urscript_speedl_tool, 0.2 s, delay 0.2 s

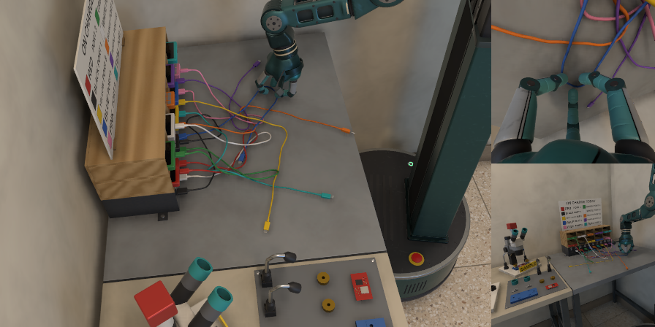R 10 1036 1079, -27 94 22, -72 -35 60, 22, tips 0 -19 152, 17 10 152, -17 10 152. Base. Camera 1058, -5 78 62, 100 6 0

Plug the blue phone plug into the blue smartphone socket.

speedl(in_tool([-0.025, 0.001, 0.002, 0.00, 0.00, 0.00]), a=5)
rq_move(207)
set_thumb([0.000, 0.000, 0.000])
set_index([0.000, 0.000, 0.000])
set_middle([0.000, 0.000, 0.000])
set_base([0.000, 0.000, 0.00])
